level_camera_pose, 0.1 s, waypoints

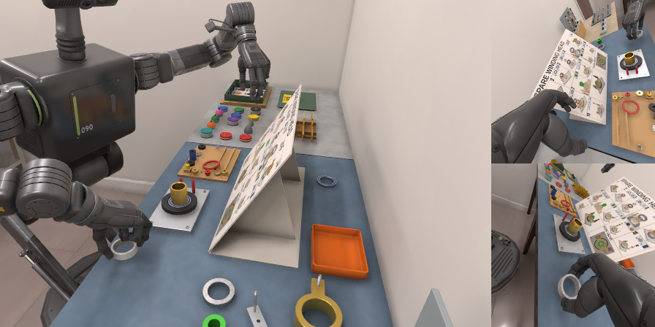R -229 493 510, 1 100 0, 71 -1 70, 44, tips 15 16 124, 24 74 125, 6 75 125, -10 41 57, -22 41 51. L 21 310 975, 0 100 0, -44 0 90, 63, tips 15 -7 124, 24 -85 125, 6 -86 125, -10 -40 66, -22 -39 60. Base. Camera 533, 2 50 87, 100 -3 0
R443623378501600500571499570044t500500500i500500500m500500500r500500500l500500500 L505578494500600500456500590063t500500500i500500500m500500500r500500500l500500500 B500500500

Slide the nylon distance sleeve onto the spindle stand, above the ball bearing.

R447616387501600500571500570029t500511499i499495499m500494498r499501499l500501499 L505578494500600500458500591064
